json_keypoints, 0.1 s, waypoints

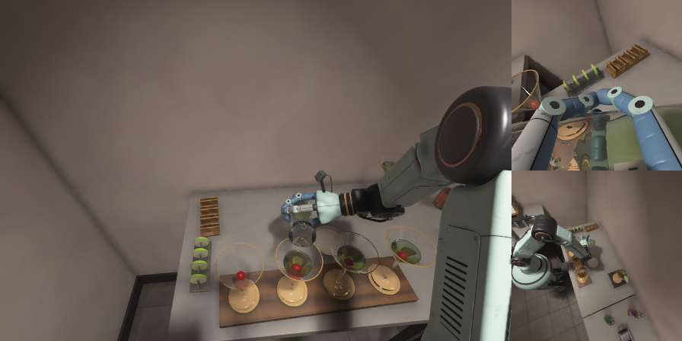R 466 86 228, 24 89 -37, 54 -45 -72, 5, tips 0 -3 144, 7 3 145, -18 10 141. Base. Camera 54 204 751, 75 -6 -66, -8 -100 0
{"arm": {"points": [436.7, -21.5, 272.4, 459.4, 91.4, 236.4, 472.6, 80.4, 218.6], "thumb": [0.0, -3.2, 144.1], "index": [7.0, 3.0, 145.4], "middle": [-17.6, 10.1, 141.3]}, "base": [0.0, 0.0, 0.000]}

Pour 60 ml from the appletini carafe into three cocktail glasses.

{"arm": {"points": [436.3, -21.1, 274.1, 456.3, 94.2, 242.0, 476.5, 77.6, 216.0], "thumb": [0.0, 17.2, 130.4], "index": [-21.8, -12.4, 121.9], "middle": [5.1, -3.5, 129.8]}, "base": [-0.1, -0.1, 0.000]}
